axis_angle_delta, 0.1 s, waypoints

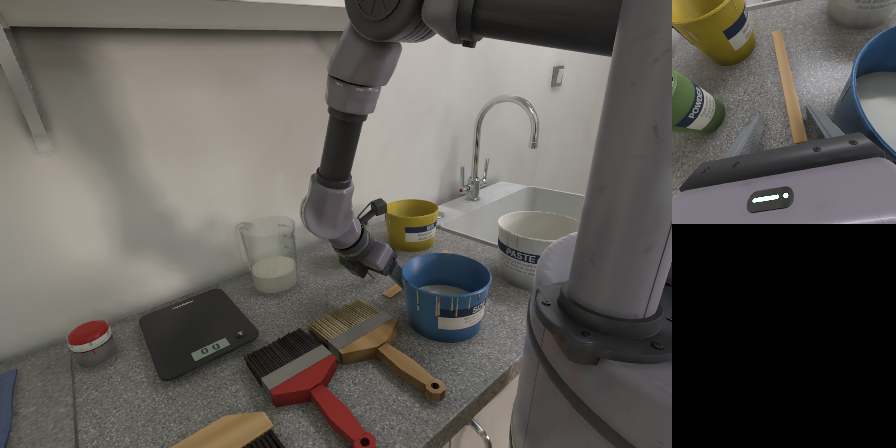R 410 303 24, 51 -38 -77, -60 -80 0, 74. Camera -263 293 424, 91 16 -37, 14 -99 -7

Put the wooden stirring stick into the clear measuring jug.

position: -0.1 0.0 -0.3; rotation: 0.56 0.22 0.80 0.6
